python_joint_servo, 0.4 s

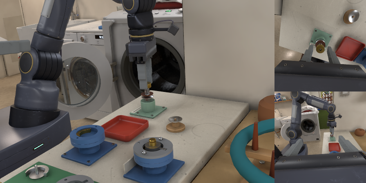R joints 13 15 5 95 55 96 68, 400 -115 274, -18 97 -15, 98 17 -3, 110. L joints 2 15 2 98 -22 67 -150, 438 270 91, 1 0 -100, 35 -94 0, 42. Torso joints 435. Camera 975 -435 368, -60 74 -32, 79 60 -8
right.servo_j([0.231, 0.269, 0.089, 1.664, 0.965, 1.676, 1.190])
right.gripper.move(0.110)
left.servo_j([0.027, 0.266, 0.035, 1.719, -0.393, 1.177, -2.625])
left.gripper.move(0.042)
torso.move(0.435)

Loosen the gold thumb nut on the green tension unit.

left.servo_j([0.026, 0.266, 0.035, 1.718, -0.393, 1.179, -2.623])
left.gripper.move(0.002)
